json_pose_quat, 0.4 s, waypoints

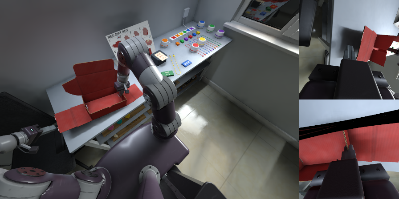R 466 -146 56, 10 28 -96, -2 -96 -28, 3. L 472 299 107, 32 -52 -79, -2 -84 54, 0. Base. Camera -5 -40 710, 39 -32 -86, -63 -78 0
{"right": {"position": [0.466, -0.146, 0.056], "rotation": [0.141, -0.989, 0.019, -0.049], "gripper": 0.003}, "left": {"position": [0.472, 0.299, 0.107], "rotation": [0.278, 0.946, 0.037, 0.160], "gripper": 0.000}, "base": [0.000, 0.000, 0.000]}

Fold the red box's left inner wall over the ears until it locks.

{"right": {"position": [0.467, -0.147, 0.054], "rotation": [0.147, -0.988, 0.019, -0.048], "gripper": 0.000}, "left": {"position": [0.469, 0.269, 0.091], "rotation": [0.275, 0.947, 0.035, 0.161]}}
